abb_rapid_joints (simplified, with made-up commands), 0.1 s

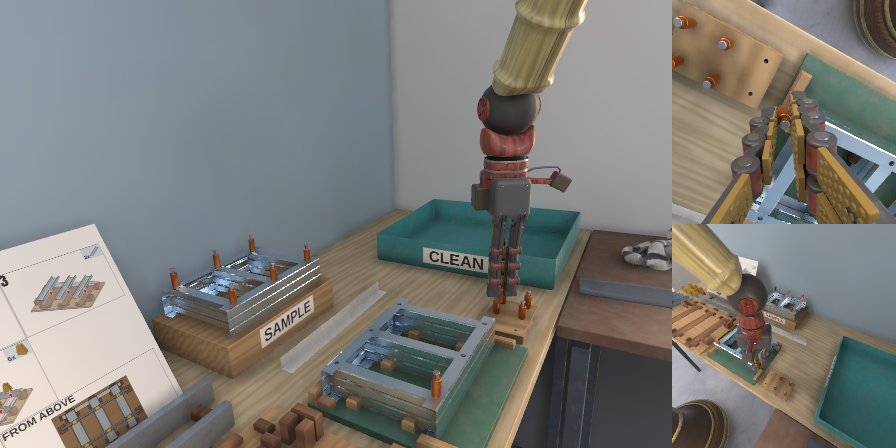R joints 69 38 9 97 0 37 -78, 252 -571 105, 0 0 -100, -16 99 0, 10. Torso joints 310. Base. Camera 341 145 431, 23 -93 -30, -97 -22 -7
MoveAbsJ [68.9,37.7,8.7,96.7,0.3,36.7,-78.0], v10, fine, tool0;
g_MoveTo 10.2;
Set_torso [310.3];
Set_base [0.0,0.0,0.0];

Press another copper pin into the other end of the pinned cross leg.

MoveAbsJ [64.4,35.9,9.1,98.2,0.7,36.9,-73.8], v300, fine, tool0;
g_MoveTo 0.5;
